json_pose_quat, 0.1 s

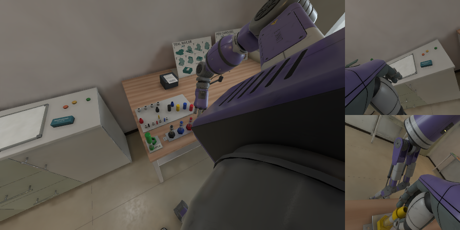R 287 -448 99, 0 -1 -100, -55 83 0, 19, tips 15 28 124, 24 63 125, 6 61 125, -10 41 66. L 447 265 445, 0 0 -100, -100 0 0, 96, tips 15 12 123, 21 -106 124, 4 -106 125, -13 -107 122. Base. Head -45 50. Camera 106 -54 574, 45 -45 -77, -71 -71 0
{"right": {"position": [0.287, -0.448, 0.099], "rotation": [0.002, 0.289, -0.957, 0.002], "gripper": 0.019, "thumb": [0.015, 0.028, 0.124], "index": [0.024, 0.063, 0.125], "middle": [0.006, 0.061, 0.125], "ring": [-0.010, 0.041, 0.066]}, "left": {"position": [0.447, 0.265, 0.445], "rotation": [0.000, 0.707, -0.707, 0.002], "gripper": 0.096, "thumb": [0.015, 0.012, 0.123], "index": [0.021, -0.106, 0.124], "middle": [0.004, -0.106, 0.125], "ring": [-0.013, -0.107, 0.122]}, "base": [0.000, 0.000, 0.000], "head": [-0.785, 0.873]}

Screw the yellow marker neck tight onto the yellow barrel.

{"right": {"rotation": [0.003, 0.066, -0.998, 0.002], "gripper": 0.001, "thumb": [0.019, 0.061, 0.110], "index": [0.022, 0.046, 0.119], "middle": [0.005, 0.048, 0.118], "ring": [-0.010, 0.041, 0.063]}}
